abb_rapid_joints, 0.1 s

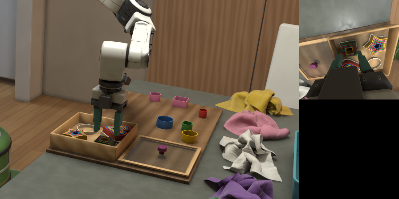R joints -15 61 94 78 -62 -81 14, 750 -263 82, 0 0 -100, -99 -16 0, 51. Torso joints 504. Base. Camera 1384 -1466 643, -37 87 -32, 90 42 11
MoveAbsJ [-14.7,61.0,93.5,78.4,-62.1,-81.5,14.2], vmax, fine, tool0;
g_MoveTo 50.9;
Set_torso [504.1];
Set_base [0.0,0.0,0.0];

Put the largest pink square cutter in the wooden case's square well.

MoveAbsJ [-21.1,61.2,95.0,83.0,-61.9,-82.4,15.8], vmax, fine, tool0;
g_MoveTo 59.9;
